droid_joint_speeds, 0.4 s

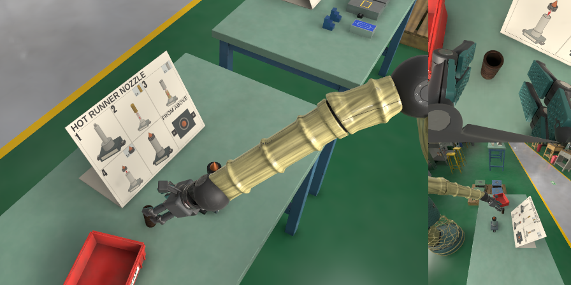R joints 145 24 16 104 -101 -28 -92, 896 -303 118, 69 -14 -71, -19 -98 1, 66. Torso joints 478. Camera 591 240 1067, 18 -63 -75, -96 -27 0

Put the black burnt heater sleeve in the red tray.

[-0.04, -0.02, 0.01, 0.01, -0.23, 0.00, 0.21, 0.41, 0.001]
